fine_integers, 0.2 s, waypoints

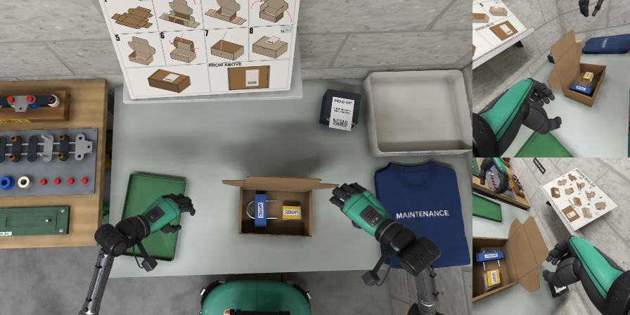R 559 -149 339, 26 13 -96, 67 69 28, 18, tips 15 30 124, 21 63 125, 4 63 125, -13 63 121, -28 65 110. L 510 260 247, -10 -32 -94, -79 60 -13, 39, tips 15 -20 124, 21 -74 125, 4 -74 125, -13 -75 121, -27 -77 109. Base. Camera 494 112 1211, 20 1 -98, 3 -100 0
55859,-14891,33900,11179,27085,3318,1839,1513,2961,12445,2071,6259,12523,390,6341,12499,-1256,6282,12138,-2779,6536,10963,50981,25989,24675,12557,-25987,3724,3939,1526,-1976,12426,2083,-7426,12515,360,-7404,12497,-1279,-7545,12139,-2749,-7692,10909,0,0,0

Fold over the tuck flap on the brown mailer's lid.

56893,-11288,35165,13148,26086,3320,1010,1613,3861,12245,2071,5759,12422,389,6041,12499,-1257,6182,12111,-2781,6348,10963,51627,25264,24597,13576,-24604,4705,3964,1538,-1945,12430,2078,-7397,12519,356,-7409,12493,-1282,-7550,12135,-2739,-7662,10957,-1,1,1
